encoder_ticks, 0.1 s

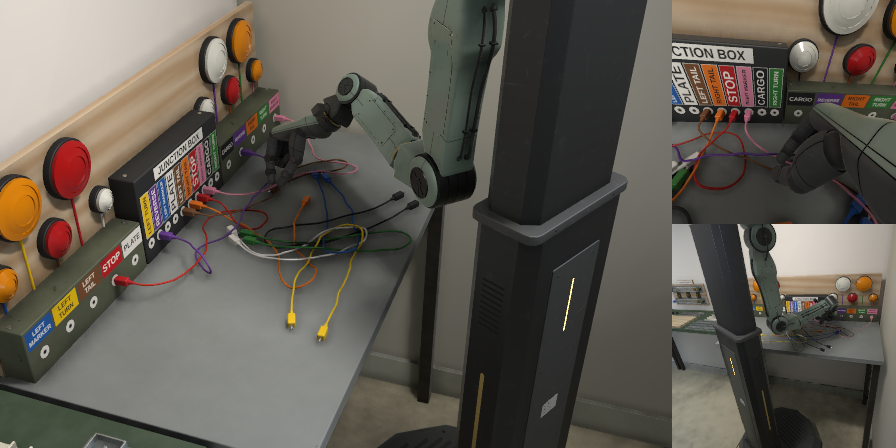R joints 16 -1 103 39 -77 -15, 536 43 52, -8 49 -87, 99 15 -1, 0, tips 20 43 148, 22 68 150, 8 52 89, -13 48 80. Torso joints 761. Base. Camera -670 940 880, 63 -56 -54, -67 -74 -1
2234,2034,3225,2489,1169,1878,0,20,43,148,22,68,150,8,52,89,-13,48,80,761,0,0,2048

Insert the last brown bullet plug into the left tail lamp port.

2222,2026,3202,2492,1198,1868,0,20,47,147,22,62,148,8,52,88,-13,48,79,761,0,0,2048
